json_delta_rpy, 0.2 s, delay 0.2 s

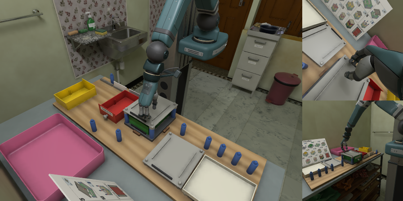R 122 -556 990, -2 26 -97, 8 -96 -26, 33, tips 15 23 124, 24 71 125, 6 71 125. Base. Camera 458 -989 1486, -48 62 -63, 78 62 2

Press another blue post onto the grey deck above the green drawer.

{"arm": {"position": {"x": 30.3, "y": 25.1, "z": -11.3}, "rotation": {"roll": -4.7, "pitch": -0.7, "yaw": 4.2}}}
